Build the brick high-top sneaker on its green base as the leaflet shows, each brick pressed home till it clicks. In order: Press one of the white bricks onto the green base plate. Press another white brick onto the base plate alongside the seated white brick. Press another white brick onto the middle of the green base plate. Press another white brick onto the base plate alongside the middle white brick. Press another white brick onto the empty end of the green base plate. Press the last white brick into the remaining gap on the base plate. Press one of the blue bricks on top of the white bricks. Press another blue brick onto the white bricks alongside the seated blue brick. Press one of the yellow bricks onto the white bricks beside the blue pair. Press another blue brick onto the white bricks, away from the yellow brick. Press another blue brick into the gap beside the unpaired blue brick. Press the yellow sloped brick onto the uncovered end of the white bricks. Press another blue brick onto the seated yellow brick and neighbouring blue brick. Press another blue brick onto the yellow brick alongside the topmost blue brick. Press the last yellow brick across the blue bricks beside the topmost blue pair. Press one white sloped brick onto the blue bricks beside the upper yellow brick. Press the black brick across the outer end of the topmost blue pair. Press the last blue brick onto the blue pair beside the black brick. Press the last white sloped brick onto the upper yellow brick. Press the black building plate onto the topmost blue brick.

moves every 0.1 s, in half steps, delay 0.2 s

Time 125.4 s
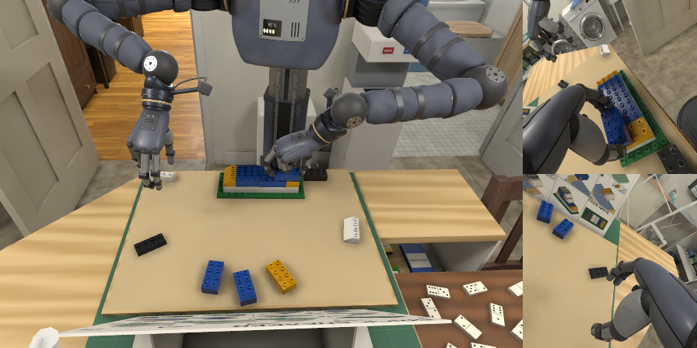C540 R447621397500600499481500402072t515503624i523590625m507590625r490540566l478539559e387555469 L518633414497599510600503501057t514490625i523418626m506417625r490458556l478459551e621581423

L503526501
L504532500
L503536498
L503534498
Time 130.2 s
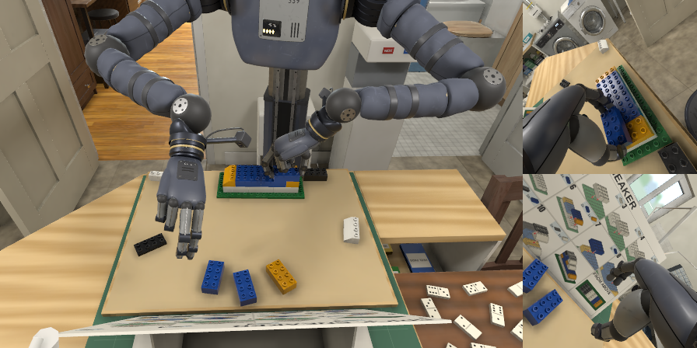C540 R468618348480593469519473406072t515503624i523590625m507590625r490540566l478539559e414575442 L518634414499600500600501501057t515490624i523418625m506418625r490458556l478459551e621582423

R511524526527526479500e512502493
R509518523521522485500e510502494
R508514516516516488500e509502495
R507510512511512491500e505500497
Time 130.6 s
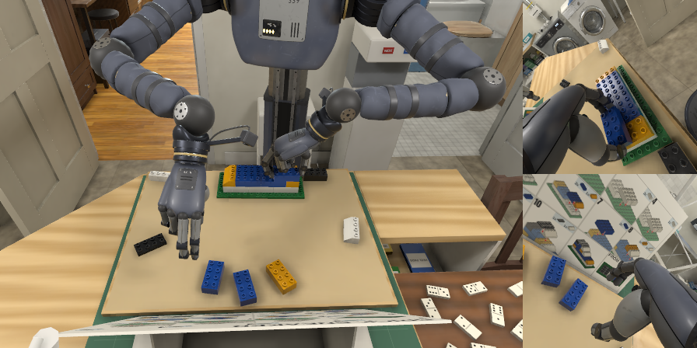C540 R471624355495600493494492400072t515503624i523590625m507590625r490540566l478539559e417575440 L518634414499600500600501501057t515490624i523418625m506418625r490458556l478459551e620582423

R504504507507506496500
hold
hold
R501502497 Lt503460490i499520496m500519495r500499500
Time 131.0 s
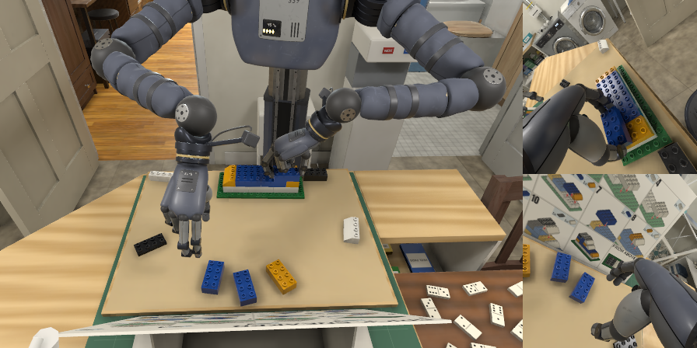C540 R472626357500600500486500401072t515503624i523590625m507590625r490540566l478539559e418576439 L518634414499600500600501501057t515490624i523418625m506418625r490458556l478459551e620582423

R508508486 L503504501t501480498i499510499m500509498
R516518476 L503502501t500501500i500499500m500500501r500501500
R525534461500498500500 Lt500502500i500498500m500499500r500501500
R532544452 L502500499t500503500i500497500m500498500
R525544464 Lt500503500i500497501m500497500
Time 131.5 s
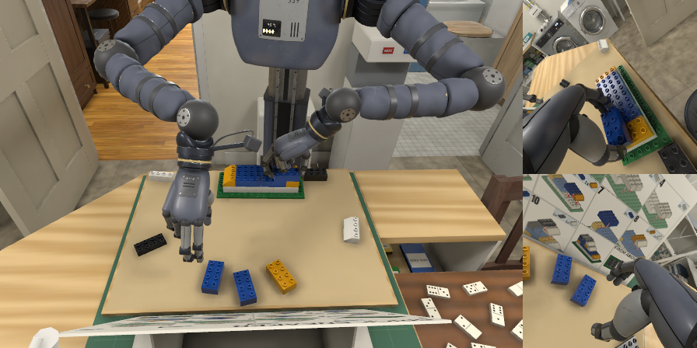C540 R473628355500600500486500401072t515503624i523590625m507590625r490540566l478539559e421576438 L518634414500600500600500501059t515491624i523417625m506417625r490457556l478459551e620582423

R512536481 L502496499t500508499i500492500m500492500r500501502l500501501
R503522493 L504488495499496498500t500505500i500494500m500492500r500501504l500501503
R500508500 L506480487499490498500t500502500i500499500m500496500l501502506
L513480471500478500500t500499500m500501500r500501506
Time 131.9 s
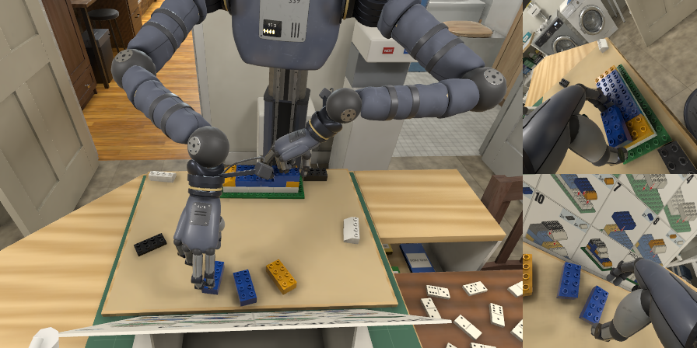C540 R478637347500600501487501401072t515503624i523590625m507590625r490540566l478539559e430580434 L518634413500600501600500501069t515496624i524412626m506412625r490458557l478459551e620582423

L523484453500466500500t501498500i500502500m500503500
L530486439500456500500r500500504l500500502
L533488432500450500500r500500502l500500502
L534490430497448499500t500499500r500500502e514488508
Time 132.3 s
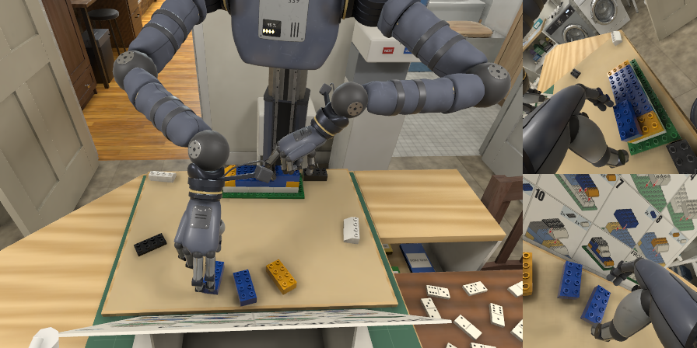C540 R478638347500600500487500401072t515503624i523590625m507590625r490540566l478539559e430580434 L521630408501600501599499516073t515497624i524410626m506409625r490460563l479461557e623579424

L536490428497448499500l500500502
L535490427499446498500
L536494428499446498500
L534496430499446498500
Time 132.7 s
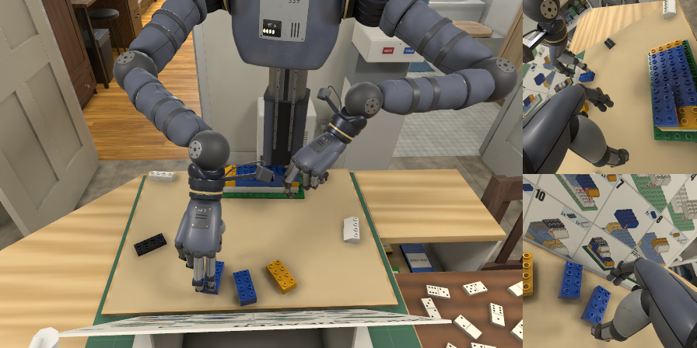C540 R478638347500600500487500401072t515503624i523590625m507590625r490540566l478539559e430580434 L528628393500600500586500551071t515497624i524411626m506410625r490460566l479461559e626577426

L536496428499446498500
L533496428498448501500
L534498430497448499500
L531502436499452498500
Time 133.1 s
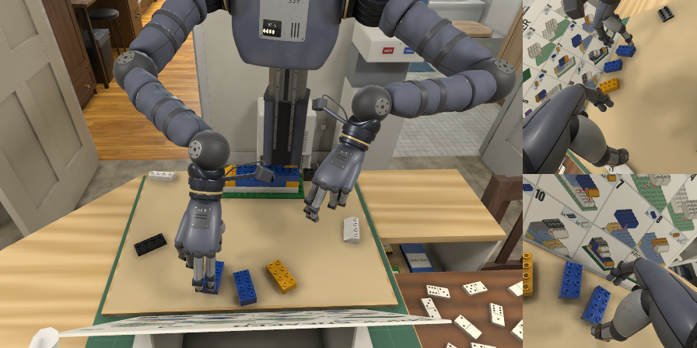C540 R478638347500600500487500401072t515503624i523590625m507590625r490540566l478539559e430580434 L536627377501600501559499581071t515496624i524411626m506410625r490460566l478461560e625578425

L526506446499460498500
L517512463499474498500
L509516480500484500500
L505512492
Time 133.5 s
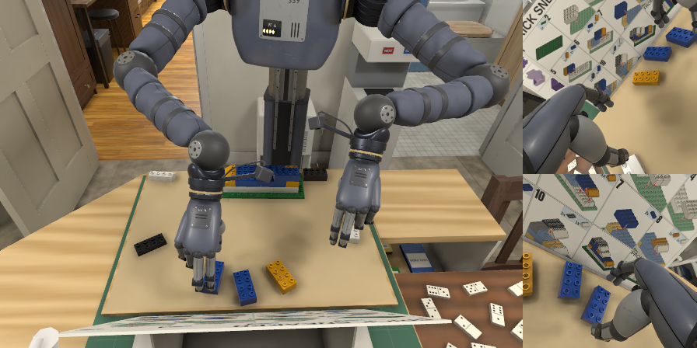C540 R478638347500600500487500401072t515503624i523590625m507590625r490540566l478539559e430580434 L542627363501600500527499596071t515496624i524411626m506410625r490460566l478461560e621580423

hold
hold
R500508500500498500500
R498520501
